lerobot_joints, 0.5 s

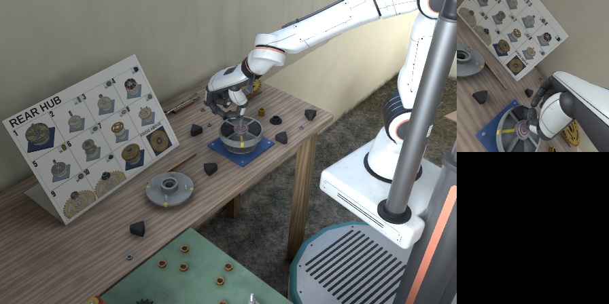R joints -45 -5 124 -43 37 33, 453 324 114, 4 -10 -99, 91 42 0, 0, tips 25 54 155, 26 80 157, 9 62 106, -14 57 94, -31 56 85. Torso joints 394. Base. Camera -483 1052 957, 61 -47 -64, -62 -78 -1
{"j1.pos": -45.4, "j2.pos": -5.4, "j3.pos": 124.3, "j4.pos": -43.0, "j5.pos": 36.8, "j6.pos": 33.4, "grip.pos": 0, "thumb_x.pos": 24.5, "thumb_y.pos": 54.2, "thumb_z.pos": 155.0, "index_x.pos": 25.8, "index_y.pos": 79.8, "index_z.pos": 156.7, "middle_x.pos": 9.3, "middle_y.pos": 61.8, "middle_z.pos": 105.9, "ring_x.pos": -14.1, "ring_y.pos": 57.4, "ring_z.pos": 94.1, "little_x.pos": -30.6, "little_y.pos": 55.6, "little_z.pos": 84.8, "t1.pos": 394.0, "forward.pos": 0.0, "left.pos": 0.0, "turn_left.pos": 0.0}

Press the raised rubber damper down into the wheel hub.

{"j1.pos": -45.2, "j2.pos": -6.0, "j3.pos": 125.9, "j4.pos": -40.8, "j5.pos": 34.3, "j6.pos": 34.8, "grip.pos": 0, "thumb_x.pos": 23.9, "thumb_y.pos": 54.5, "thumb_z.pos": 154.6, "index_x.pos": 25.7, "index_y.pos": 79.5, "index_z.pos": 156.6, "middle_x.pos": 9.1, "middle_y.pos": 62.2, "middle_z.pos": 105.1, "ring_x.pos": -14.2, "ring_y.pos": 57.4, "ring_z.pos": 94.2, "little_x.pos": -29.8, "little_y.pos": 55.4, "little_z.pos": 84.6, "t1.pos": 393.9, "forward.pos": -0.2, "left.pos": 0.1, "turn_left.pos": 0.0}
